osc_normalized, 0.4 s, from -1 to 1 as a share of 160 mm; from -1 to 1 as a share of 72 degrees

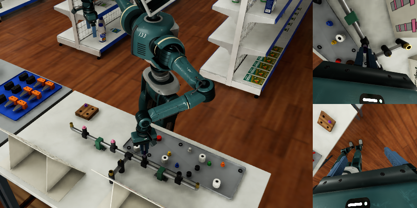R 300 -297 1226, 0 0 -100, 0 -100 0, 110. L 321 514 982, -1 0 -100, 99 -15 -1, 11. Base. Camera 721 1441 2127, -34 -68 -65, -90 44 1

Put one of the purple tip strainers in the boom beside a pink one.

[0.000, 0.000, 0.000, 0.000, 0.000, 0.000, -1.00, -0.001, -0.014, -0.146, 0.000, 0.000, 0.000, 0.85, 0.000, 0.000, 0.000]
